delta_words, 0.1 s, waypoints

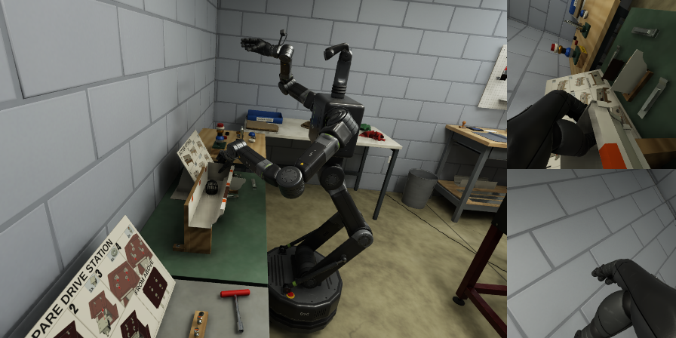R -41 -3 1628, -95 15 -28, -31 -35 88, 96, tips 15 -12 123, 21 106 124, 4 106 125, -13 107 122, -28 104 102. L -111 574 1260, -49 87 10, -5 9 -100, 0, tips 15 -42 124, 24 -54 125, 5 -54 125, -10 -43 56, -22 -42 51. Base. Camera 772, 4 40 92, 100 -9 0

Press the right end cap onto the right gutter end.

R right 0 tipaway 0 L left 1 near 8 tipaway 0t503485494i498508497m500509495r500500500l500500500 B500500500
